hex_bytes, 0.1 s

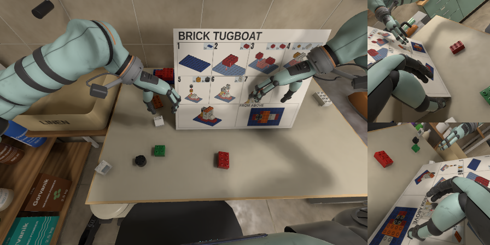R 262 306 283, 0 100 0, -100 0 6, 64, tips 12 0 105, 17 78 106, 3 77 106. L -52 311 240, 9 99 -13, -99 8 -8, 42, tips 12 -12 104, 18 -66 105, 3 -67 105. Base. Camera 1336, 1 84 54, 100 -2 0

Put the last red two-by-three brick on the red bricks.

7FD7FA8028008008003328008008008008008008008008008BD60A8E97CF873893794800800800800800800800800800800800800
